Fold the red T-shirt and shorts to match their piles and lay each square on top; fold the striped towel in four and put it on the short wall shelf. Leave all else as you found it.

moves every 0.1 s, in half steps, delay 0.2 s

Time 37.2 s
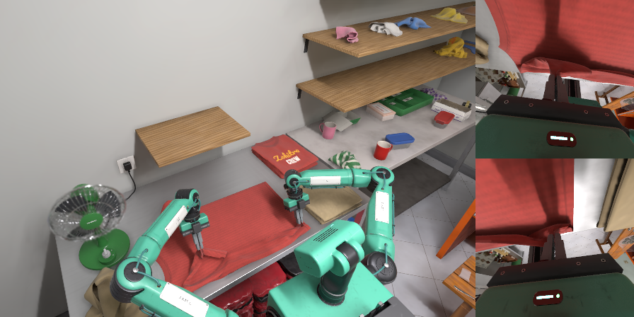C538 R569771474520591464588500548003e650717486 L459757427521590461587501548003e422699359

R497506505493500497500 L487524522495500497500
R499506504495500497500 L487524522495500497500
R499506504495500497500 L489526522493500497500
R497506505493500497500 L489526522493500497500
R497506505493500497500 L487526522493500497500
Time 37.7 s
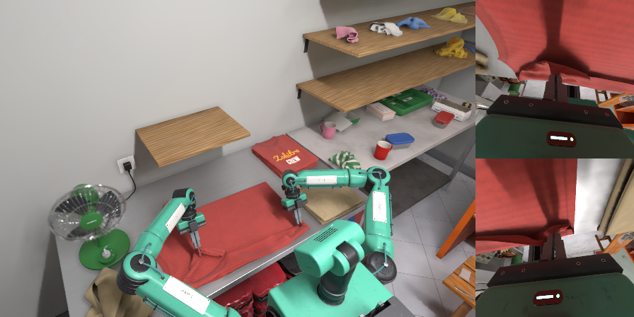C538 R567773476523588458588500548003e647719488 L455765434525586455587500548003e424704369

R497508505495500497500 L487526520495500497500
R499508504495500497500 L487524520495500497500e512514537
R498506502495500497500 L487524520493500497500
R499506504493500497500 L489526522493500497500
R497506505493500497500 L489528522493500497500
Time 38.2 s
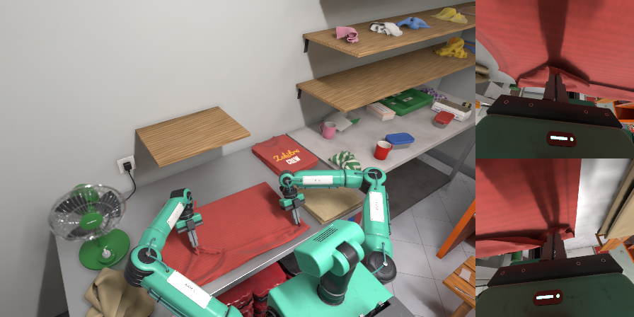C538 R567776477526585453588500548003e644721489 L451772441528582450587500549003e426709378

R497506505495500497500 L487524520496500499500
R498504502497500496500 L494514511498500498500
L498504500
hold
hold
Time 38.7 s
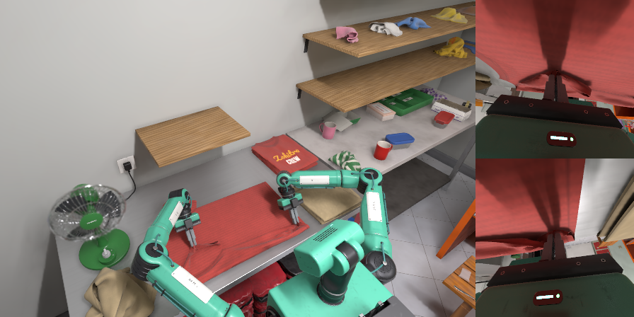C538 R566777479528582450588500548003e642722490 L449777445530579446587500549003e428713383

hold
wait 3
R504500499500500500510 L500502500500500500510
R507502503500500500518 L500504502500500500518
R507504505 L499504504
R505502505500500500528 L497502505500500500510
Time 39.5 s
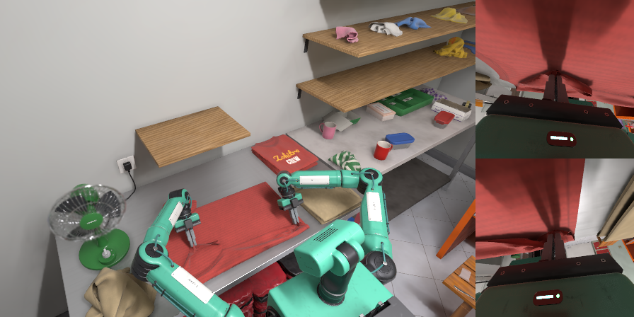C538 R566777479528582450588500548003e642722490 L448777445530579447587500549005e427714384

R503500508 L495500507
R502498512500500500516e494496501 L494498511500500500509
R499496516e490494502 L492496513
R495496519502500500507 L490496516500500500507
R493496521 L491496518
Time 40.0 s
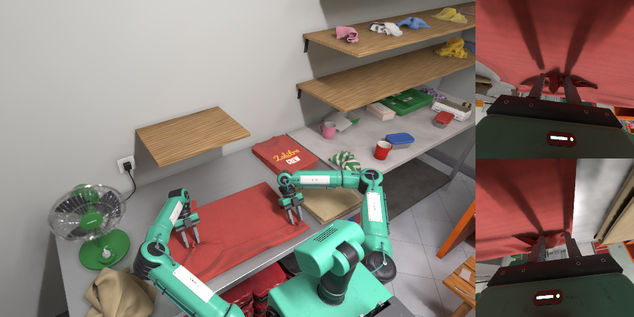C538 R567778481528582449588500548041e643722490 L447778447530579446587500549040e428715386

R492494524 L491496520502500502503
R488494524505500503500 L489494520507500505500
R484494527511498508500 L487494522511500508500
R479490536520500511500 L486490525520500511500
R475486545524500512503e489484498 L482488529527500514500e501482494
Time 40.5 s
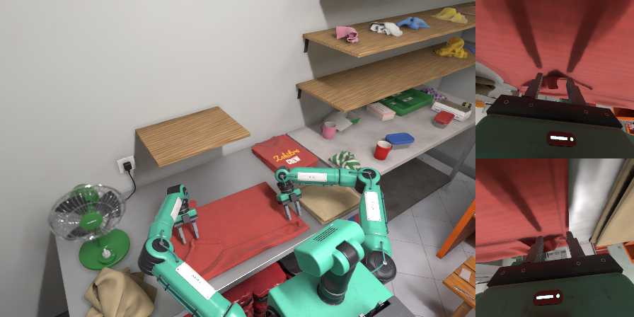C538 R564777488526583452588500548048e639721490 L444778453528581449587500549050e431715390

R468482554525500514500e484480499 L481484533529500516500e503476491
R464478563525500514500 L479480536529500516500e503478493
R462474567524500512500 L480478538527500514500
R462474565524500512500 L479476536524500512500
R462474565522500513500 L479476536522500513500
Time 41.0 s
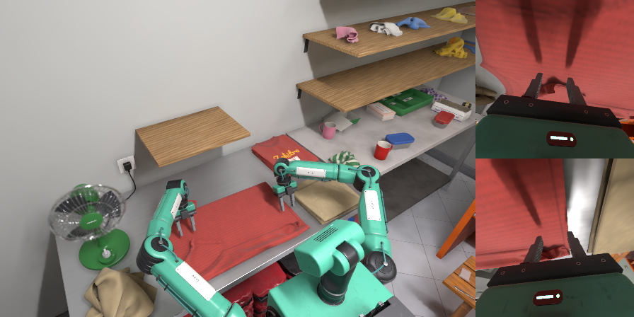C538 R556773503516594471588500548051e635717490 L439774463517594470587500549050e431709387

R462474565520500511500 L479474536522500513500
R464472565520500511500e465484500 L481474535522500513500
R465474560520500509500 L483476531520500511500
R478482536513500506500 L489484518
R492494511 L497492505504500501500
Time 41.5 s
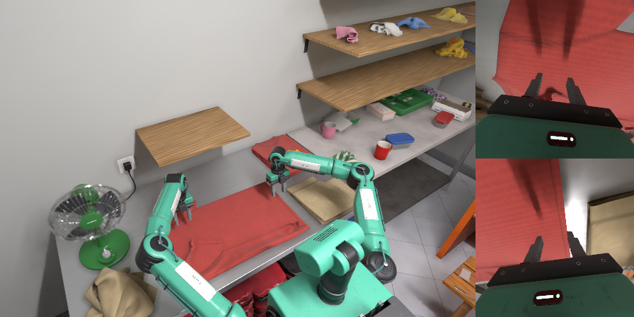C538 R546766521506599489588500548051e628713490 L433768473506599489587500549050e432706386

hold
L502498498
hold
hold
R497500509502514500500 L493502509507500503500
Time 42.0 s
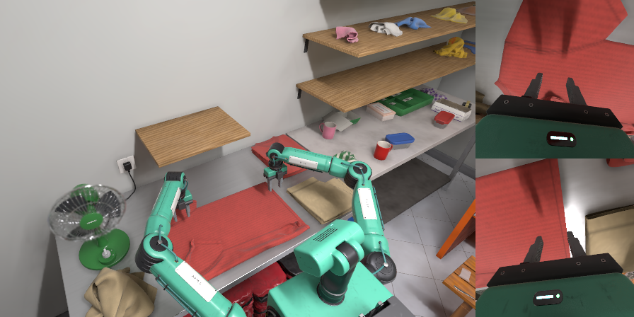C538 R544764524504600493588500548051e627713490 L432766474504600493587500549050e432706385

R493500517502528500497 L487504522511500506500
R491502522502534500500 L484506527513500508500
R491502522504536501500 L484506529513500508497e508502513
R493502519504536501500 L486504527513500508500
R493500519504534499500 L488502526513502508500
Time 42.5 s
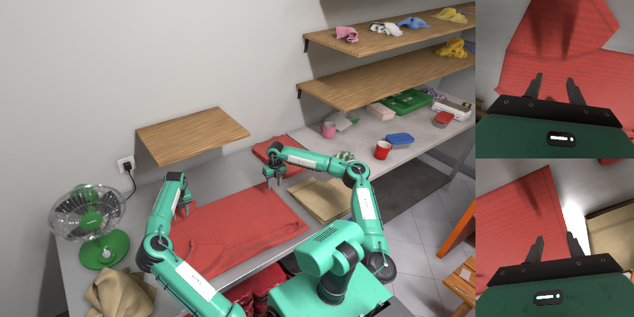C538 R543765528503600493594499533048e625713490 L430767478500600499587500549050e432706386

R493502519504534499500 L486504525513502506500
R491504520504534501497 L484504525513500506500
R493504519504534501500 L486504525513500508500
R495502519506534499497 L488502524513500508497
R495502517506534499500 L488502524513500508500
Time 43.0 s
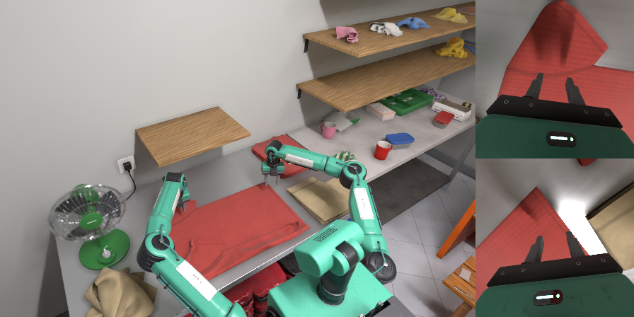C538 R540766534501600496600499500047e622714490 L425769486494599511588500548047e432707387

R493504517504536499500 L486502525513500506500
R492504515504536501500e480496499 L486504525513500506500
R494504515504534501500 L486504525513500508500
R495504517502534500500 L486504525511500506500
R493508519502534500500 L486506529509500505500
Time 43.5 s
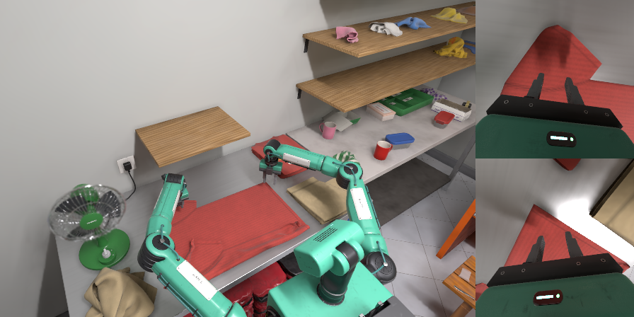C538 R538768539500600499595499468044e618713490 L421771493488597522588500548044e432709388

R491510522502534500500 L483508531507500503500
R493510521502534500497 L483506531505500503500
R493512519500534500500 L483506531504500501500
R493512517500534500500 L485506531504500501500
R493514517502536500500 L484508529505500503500
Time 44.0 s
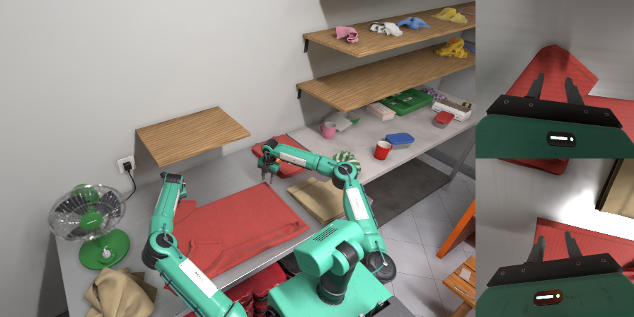C538 R536770545500600500578500437041e611715491 L417773502484594529588500548044e435713395

R493514517502536502500 L484508529505500503497
R492514515500534502500 L484506529
R496514513500532500500 L486506527504500501500
R497508507502520500500 L492504515
hold
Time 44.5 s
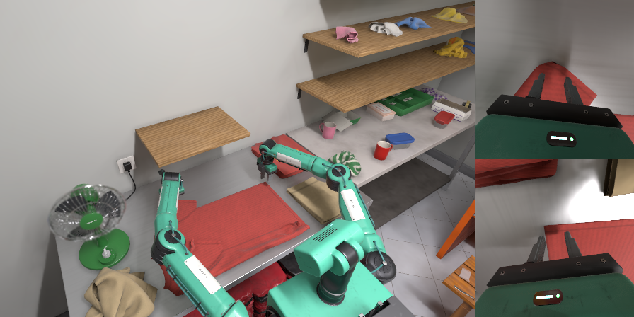C538 R534774550500600500556500417041e607718491 L412775510483593532588500548041e439718401

R501496496500500500500 L501496496500500502500
hold
hold
R502508500 L500506500
R502516498 L498514500
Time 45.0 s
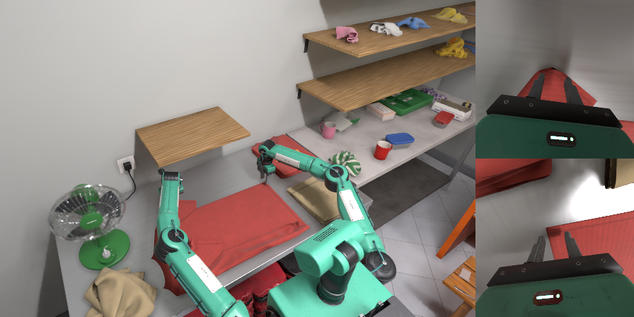C538 R534775551500600500548500412041e605718491 L411776512482593533588500548041e441720403

R504520497 L496518501
R504520497 L496518501
R504520497 L496518501
R502518498 L496516501
R502510498 L498508498
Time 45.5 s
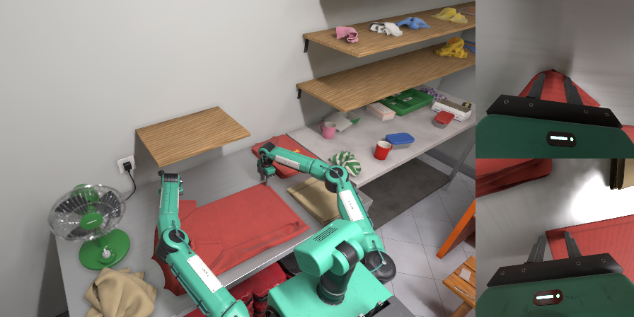C538 R534780551500600500548500412041e606721491 L410780513482593533588500548041e441723404

hold
hold
R502506498500500500495 L500504498500500500496
hold
R503506495500500500495 L500504498500500500494
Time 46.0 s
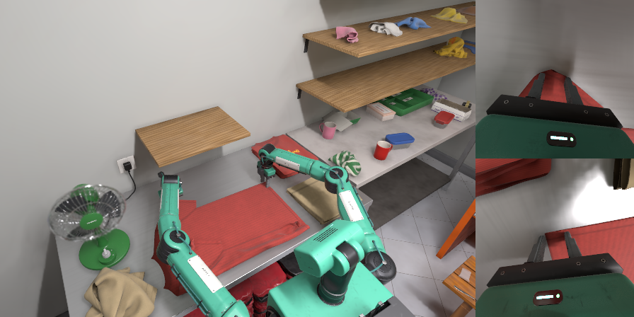C538 R534782551500600500548500412041e606721491 L409782513482592533588500548041e441724405

hold
R503506495502500500495 L502504498498500500495
R503506493
R505506493500500500495 L502504498500500500495
hold
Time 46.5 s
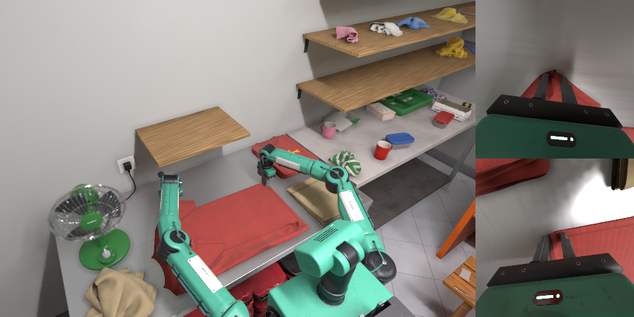C538 R534782550500600500548500412025e607721492 L409782513482592533588500548026e442724405

R503506495500500500495 L499504496500500500495
R505506493
R505506495500500500495 L499504496500500500494
R503506495
R503506495500500500497 L500504498498498500497
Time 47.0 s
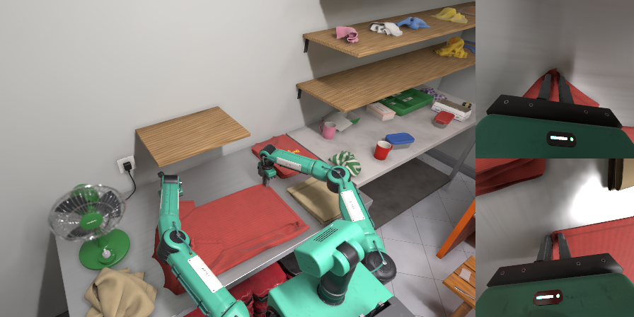C538 R535782549500600500548500412011e609721492 L409782513482592534588500548011e441724404

R505506493
R505506493 L502504498500500500495
hold
R503506495
R503506495
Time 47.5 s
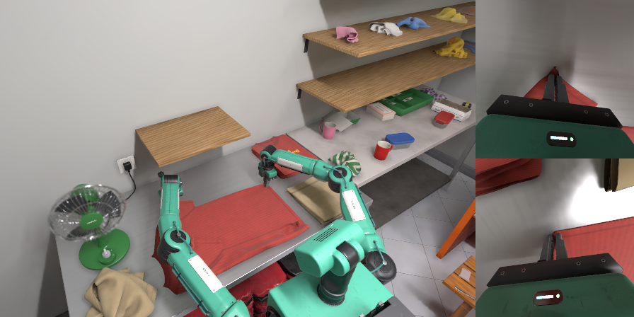C538 R536781548500600500548500412007e610720492 L409782513481592533587500548003e441724405

hold
hold
R504502497 L503498493
R503498495502500502500 L506492487
R505494493 L506486485502500502500e492484487
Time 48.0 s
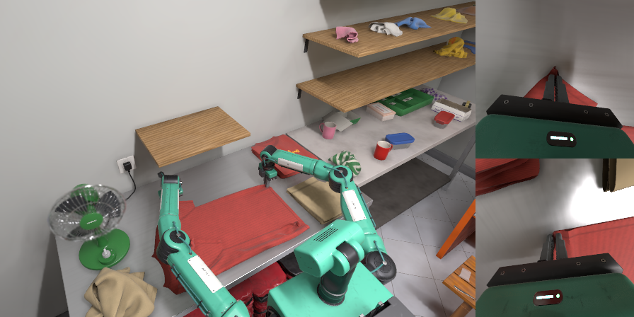C538 R536781548500600500548500412007e611720492 L409782513481592534588500548003e441724405

R505492493502500502500 L508482485e494482487
R503490493502500502500e500492498 L508480485502500502500
R503488493502500502500 L508482487502500502500
R503488495504500501500 L508484487504500501500
R503490495 L506484487
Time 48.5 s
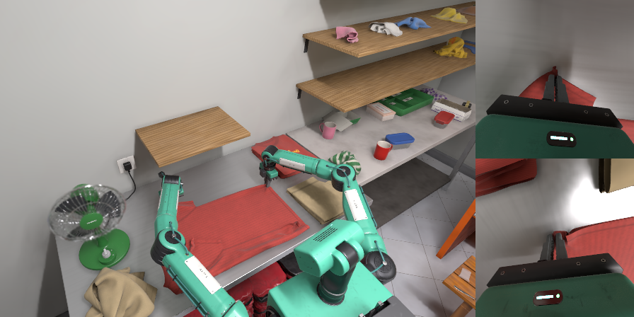C538 R537780546499600503548503412006e614717491 L411778510480591535588501548003e438717399

R503490493502500502500 L506482487
R503490495502500502500 L506484489502500500500
R504492497 L505490491
hold
hold
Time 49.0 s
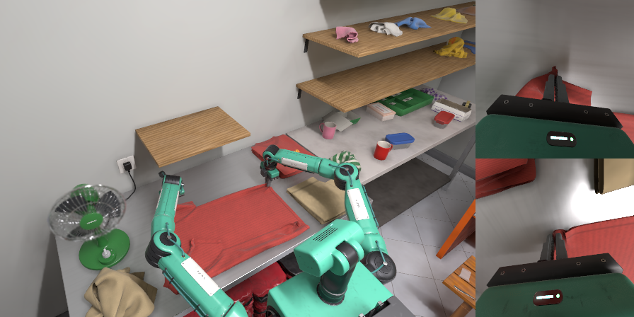C538 R537778546497600505548506412006e616716491 L412774508480591537588500548003e435714395

hold
hold
hold
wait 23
R501486494505500503500 L505480493505500503500
R505476491509500505500 L508462487509500507500
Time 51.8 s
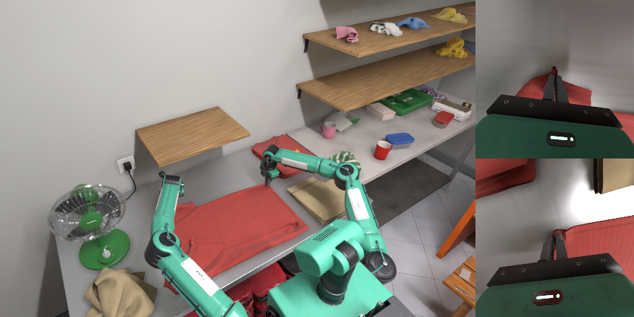C538 R537778546497600505548505412006e616716491 L412774508480591537588500548003e435714395

R506472489511500506500 L511454478511500506500
R508476489511500506500 L512458476511500504500
R506480489509500507500 L513462478509500505500
R506484489509500505500 L515464477509500505500
R506484489509500505500 L514464473507500505500
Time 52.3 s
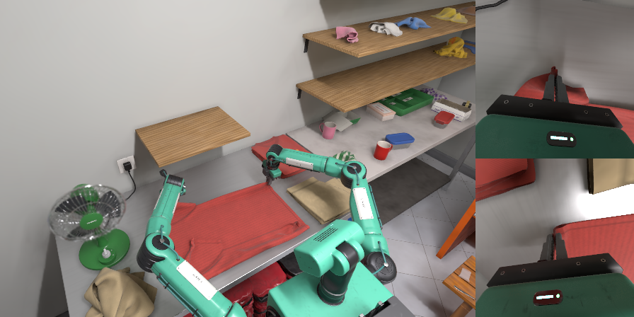C538 R538772544493599513548515413006e622713490 L415766504476586544588500548003e432708387

R506484489509500505500 L514464471507500503500
R506486489507500505500 L516464471507500503500
R506488489507500503500 L518466471505500503500e498476474
R508490489507500503500 L518468471504500501500e500476474
R508490487507500503500 L517470469504500501500
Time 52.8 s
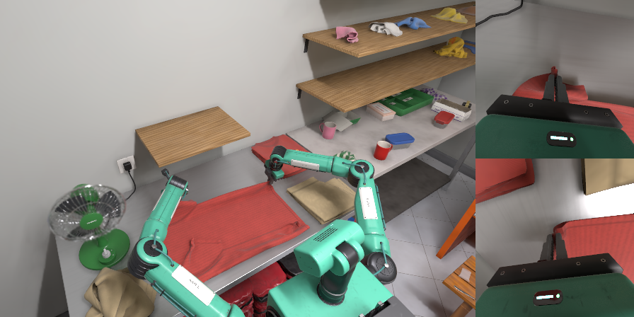C538 R540769541489597520547523415006e629710489 L419756497472582550588500548003e429701378

R508492487507500505500 L517472467505500503500
R508492487507500505500 L519474465505498503500
R508492487507500503500 L521478464504498501500
R508492487507500503500 L521480464504500501500
R506496487507500503500 L520482462
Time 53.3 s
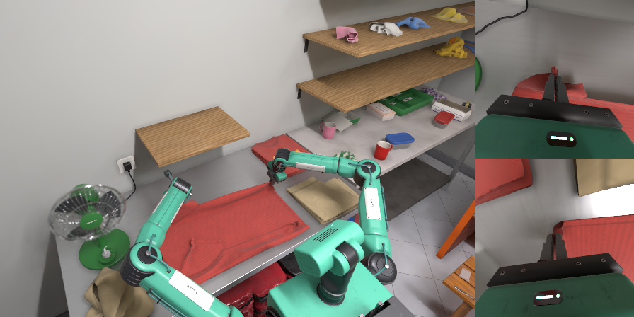C538 R542767538485595527546531417006e636709487 L424749488470579554587500549003e428694367

R508496487507500503500 L520484462502500502500
R508496487505500503500e510494496 L522486462502500502500
R508494487505500503500 L522486462503500504500
R508494487505500503500 L522488460502500502500
R508496487507500503500 L520488460504500501500
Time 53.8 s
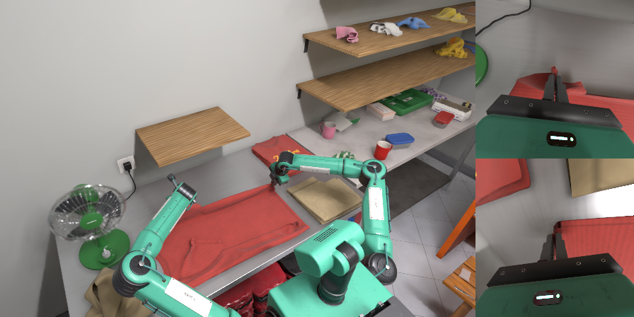C538 R543766535482593532545537419006e641707486 L430745478469577556588500548003e426691357

R508498487507500503500 L522490462
R506496487505500503500 L522492462502500502500
R506496487505500503500 L524496462502500502500e486516476
R508498489507500503500 L522498460502500502500e484520474
R508500487507500503500 L522502460504500501500
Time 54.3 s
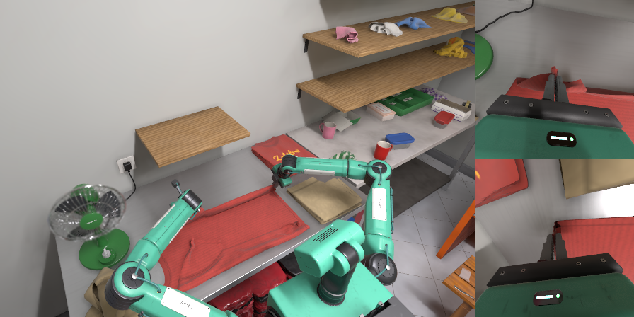C538 R545765532480591537544542421006e645707485 L435743468468574559588500548003e424692348

R508500487507500503500 L522504460
R508500487505500503500 L522508462502500502500
R508502489505500503500 L520510462502500502500
R506504489507500503500 L520514462503500504500
R506504487507500503500 L520516462504500501500
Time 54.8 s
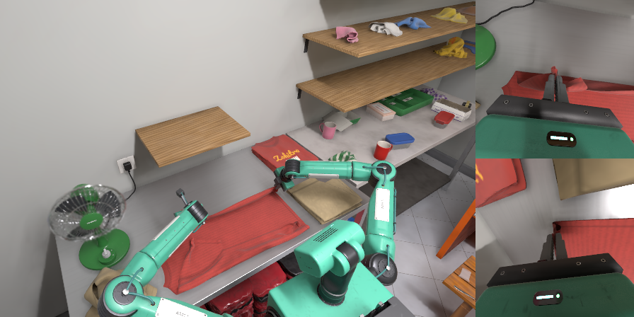C538 R547766529477588541543547423006e649707484 L441745459467572561588500548003e422695342

R506502489507500503500 L521516464504500501500e497506482
R506502489507500503500 L521518464
R508504489507500503500 L521520466502500502500
R508506489505500503500 L519524467502500502500
R506506487505500503500 L517526469502500502500
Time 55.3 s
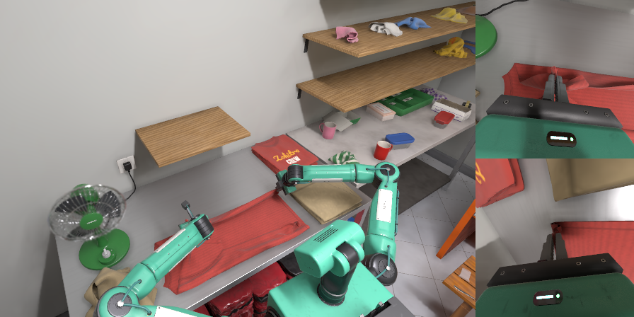C538 R549768526475585547541553426006e653708483 L446750449465569563588500548003e420698335

R506506489505500503500 L516528471
R506508489505500503500 L516532473502500502500e489524498
R505510491507500503500 L514532475e486536500
R505510491507500503500 L512534476502500502500
R507510491505500503500 L513534478
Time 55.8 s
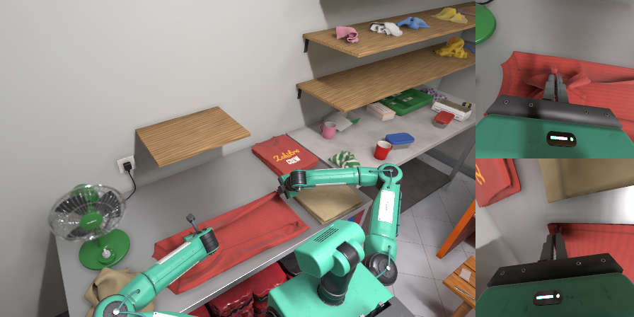C538 R550770523472582551539558429006e656710482 L451758442464568564588500548003e417704332

R507510491505500503500e504502499 L515536477502500502500
R507512491505500503500 L513536480
R505512491505500503500 L511536480502500502500
R505516491504500501500 L511536480504500501500
R503516493504500501500 L511538482e491534506
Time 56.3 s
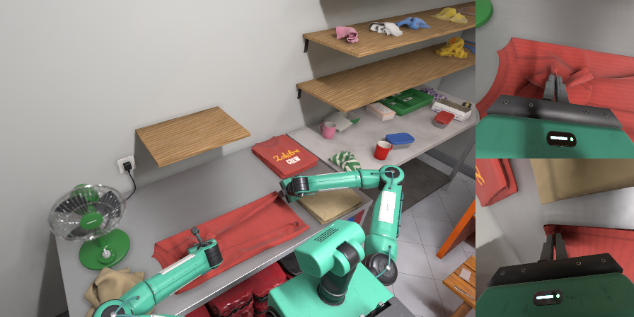C538 R551773521470579554538562431006e658711482 L453768437464566566588500548003e415708332

R503516493504500501500 L510536484502500502500e489540508
R503510495 L505522491e493530507
R502502498502500502500
hold
L502498498
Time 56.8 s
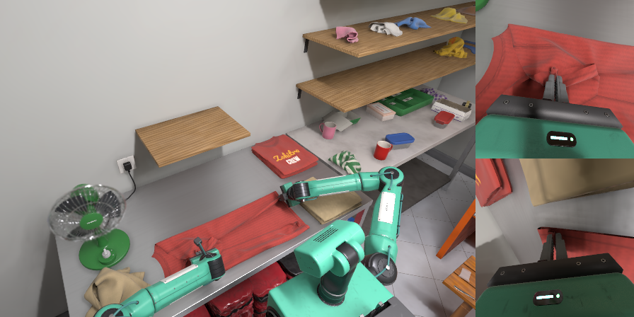C538 R552777520469576557537565433006e659714482 L455776433463564567588500548003e413717333

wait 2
R503498495
R507498491 L501498496498500498500
R506498489 L503498493495500497500
R506498489 L503498493
R507500491 L503500493496500499500
